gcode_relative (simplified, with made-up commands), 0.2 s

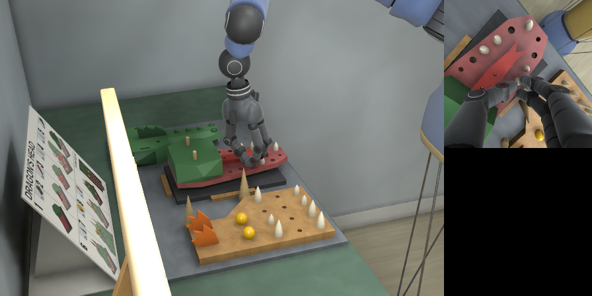R 657 -116 93, -12 3 -99, -75 65 11, 1, tips 0 -14 177, 15 12 178, -15 7 176. Base. Camera 870 1090 809, -10 -87 -49, -99 13 -3

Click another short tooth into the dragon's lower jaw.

G91 G1 X0.0 Y0.0 Z0.0 A0.0 B0.0 C0.0 S0.0
